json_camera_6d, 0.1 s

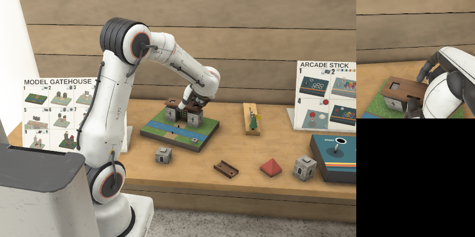R 23 -62 1385, -48 57 67, 47 -48 74, 28, tips 22 32 156, 23 100 157, 9 64 89, -14 61 79, -31 60 72. Base. Camera 794, -1 -85 -53
{"arm": {"position": [0.023, -0.062, 1.385], "rotation": [-0.743, -0.668, 0.036, 0.470, -0.482, 0.740], "gripper": 0.028, "thumb": [0.022, 0.032, 0.156], "index": [0.023, 0.100, 0.157], "middle": [0.009, 0.064, 0.089], "ring": [-0.014, 0.061, 0.079], "little": [-0.031, 0.060, 0.072]}, "base": [0.000, 0.000, 0.000]}

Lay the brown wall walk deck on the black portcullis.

{"arm": {"position": [0.023, -0.060, 1.386], "rotation": [-0.743, -0.668, 0.036, 0.469, -0.483, 0.739], "gripper": 0.013, "thumb": [0.023, 0.040, 0.153], "index": [0.024, 0.093, 0.154], "middle": [0.009, 0.064, 0.089], "ring": [-0.015, 0.060, 0.079], "little": [-0.031, 0.060, 0.073]}, "base": [0.000, 0.000, 0.000]}
